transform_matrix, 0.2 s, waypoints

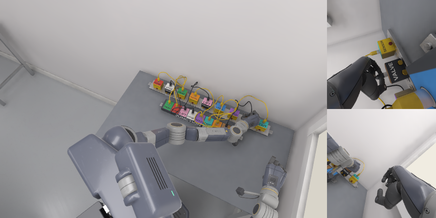R 553 -201 243, 66 15 -74, 63 44 64, 11, tips 18 28 107, 17 65 108, 6 44 74, -10 40 66, -22 39 60. L 784 58 81, 66 63 -42, -71 71 -5, 1, tips 18 -35 105, 18 -58 108, 6 -45 63, -10 -43 55, -22 -42 50. Base. Camera 47 -133 1236, 28 40 -87, 78 -62 -3
right matrix: -0.419 0.628 0.656 0.553 0.886 0.439 0.146 -0.201 -0.196 0.643 -0.740 0.243; gripper: 0.011; thumb: 0.018 0.028 0.107; index: 0.017 0.065 0.108; middle: 0.006 0.044 0.074; ring: -0.010 0.040 0.066; little: -0.022 0.039 0.060
left matrix: -0.262 -0.706 0.658 0.784 -0.328 0.706 0.628 0.058 -0.908 -0.051 -0.416 0.081; gripper: 0.001; thumb: 0.018 -0.035 0.105; index: 0.018 -0.058 0.108; middle: 0.006 -0.045 0.063; ring: -0.010 -0.043 0.055; little: -0.022 -0.042 0.050
base: 0.000 0.000 0.000

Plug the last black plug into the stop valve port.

right index: 0.018 0.065 0.108
left matrix: -0.260 -0.707 0.658 0.783 -0.328 0.705 0.628 0.058 -0.908 -0.052 -0.416 0.082; gripper: 0.000; thumb: 0.019 -0.048 0.098; index: 0.021 -0.044 0.100; ring: -0.010 -0.044 0.055
